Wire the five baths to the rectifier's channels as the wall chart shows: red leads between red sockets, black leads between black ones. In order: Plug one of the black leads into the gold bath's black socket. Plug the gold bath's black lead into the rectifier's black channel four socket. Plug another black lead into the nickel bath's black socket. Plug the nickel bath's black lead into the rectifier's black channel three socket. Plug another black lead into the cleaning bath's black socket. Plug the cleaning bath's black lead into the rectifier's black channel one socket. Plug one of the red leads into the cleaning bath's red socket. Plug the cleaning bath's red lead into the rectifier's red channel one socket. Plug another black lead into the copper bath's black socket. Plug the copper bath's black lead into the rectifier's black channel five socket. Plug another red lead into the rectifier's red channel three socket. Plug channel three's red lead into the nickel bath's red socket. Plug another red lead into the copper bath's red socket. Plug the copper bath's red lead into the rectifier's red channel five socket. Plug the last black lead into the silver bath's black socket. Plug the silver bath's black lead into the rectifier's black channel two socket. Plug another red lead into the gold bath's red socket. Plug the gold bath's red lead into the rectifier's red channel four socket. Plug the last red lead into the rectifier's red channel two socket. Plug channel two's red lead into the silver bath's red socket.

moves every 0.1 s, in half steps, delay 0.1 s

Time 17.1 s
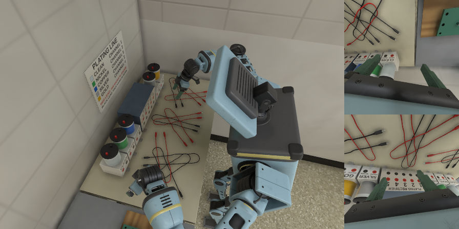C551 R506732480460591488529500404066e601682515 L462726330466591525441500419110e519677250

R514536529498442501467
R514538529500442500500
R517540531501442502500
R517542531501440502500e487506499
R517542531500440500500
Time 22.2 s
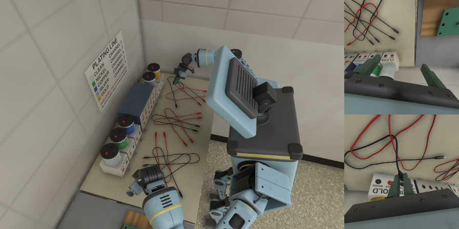C551 R504757536459591491521500402011e597689515 L462726330466591525441500419110e519677250

R479518543500560500500e472492495
R476526546500558500500
R476546542500540500500
R479560535500520500500
R486544523
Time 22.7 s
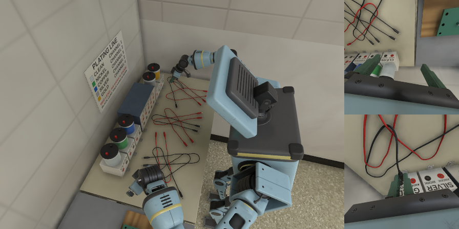C551 R498766547459591510476500403011e586692512 L462726330466591525441500419110e519677250

R496518507
hold
R502500499
hold
R498502501499500498500
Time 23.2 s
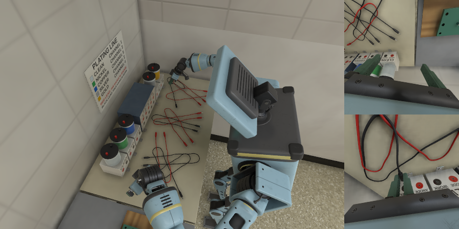C551 R497769549458590511474500403011e585693512 L462726330466591525441500419110e519677250

hold
hold
R487492504500502500500
R473488508500504500500
R467492507
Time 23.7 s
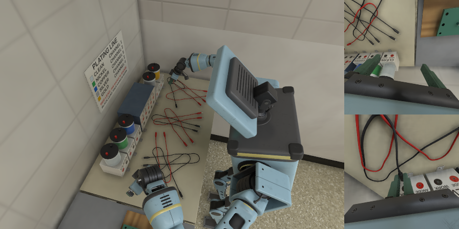C551 R495768550459591511474500404011e581694510 L462726330466591525441500419110e519677250

R471500508
R477500506
R485500504
R487500504
R488500503
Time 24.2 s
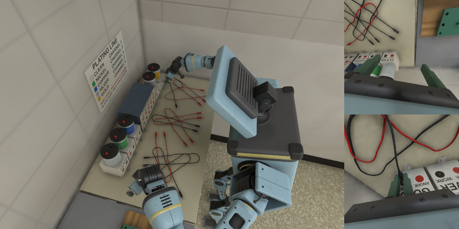C551 R488768551460591511473500404011e574696507 L462726330466591525441500419110e519677250

hold
hold
hold
hold
R487500504
R479500506
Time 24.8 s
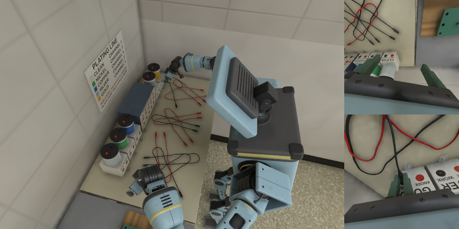C551 R488768552460591511473500404011e572697506 L462726330466591525441500419110e519677250

R476500505
R476500505
hold
hold
R496500501
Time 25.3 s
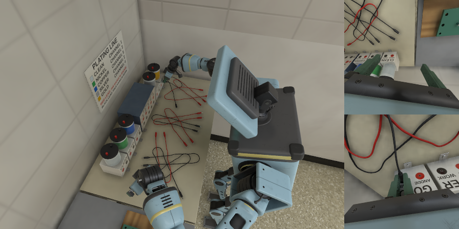C551 R486768552461591511473500404011e568698504 L462726330466591525441500419110e519677250

R504500499
R506500498
hold
hold
R503500497499500498516
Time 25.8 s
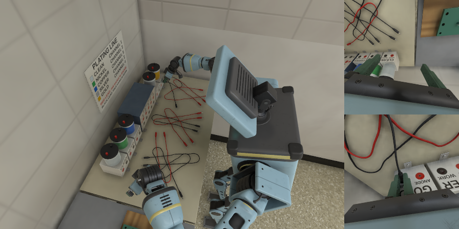C551 R486768552459590512473500404011e571697506 L462726330466591525441500419110e519677250

hold
hold
R502498501
R504496499
R514476492e530470517
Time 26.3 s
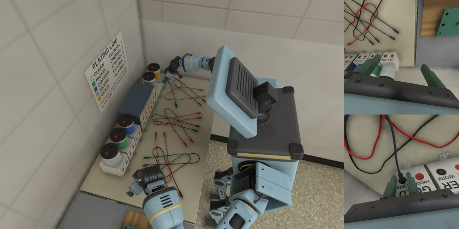C551 R486768552460591512472500404027e572697506 L462726330466591525441500419110e519677250

R528454480500496500500
R537448463500480500500
R538456450500460500500
R532472450500446500500
R522484454498442501500
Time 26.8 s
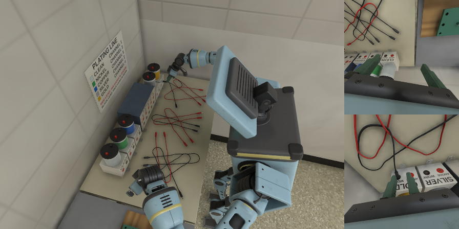C551 R495757542458591502497501400027e587689513 L462726330466591525441500419110e519677250

R517492458498440501500
R517494458500440500500
R517498458500440500500e502500499
R517500456500440500500e496500499
R514502454498440501500e491502496
